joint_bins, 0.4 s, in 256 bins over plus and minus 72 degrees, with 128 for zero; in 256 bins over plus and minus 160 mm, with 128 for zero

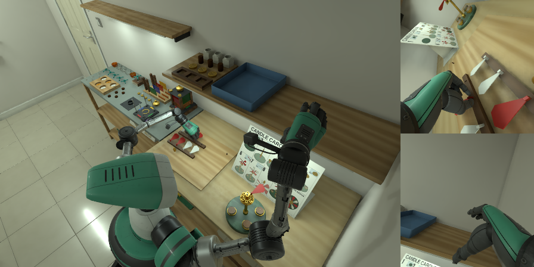R joints 128 39 -19 73 62 -96 25, 465 -302 676, 63 44 -64, 73 -4 68, 96, tips 15 -12 123, 21 106 124, 4 106 125, -13 107 122, -28 104 102. L joints 102 65 -95 69 128 -71 -92, 578 378 44, 21 2 -98, -10 100 0, 2, tips 15 -34 125, 16 -59 126, 6 -44 74, -10 -41 66, -22 -39 60. Torso joints 191. Base. Camera -23 -514 1133, 43 58 -70, 75 -66 -9

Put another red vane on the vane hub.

128 128 128 128 128 128 128 255 128 128 128 128 128 128 128 128 128 128 128 128 128 128 128 128 128 128 128 128 128 128 0 128 124 128 129 132 128 128 128 128 128 128 128 128 128 128 128 128 128 128
